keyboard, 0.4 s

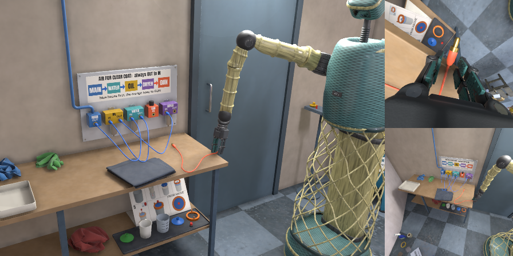R 187 958 2065, -17 96 -21, 79 0 -61, 34. Base. Camera 1774, 1 36 93, 100 -3 0

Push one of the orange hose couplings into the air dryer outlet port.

> d4 f5 w2 i1 e1 j4 x4
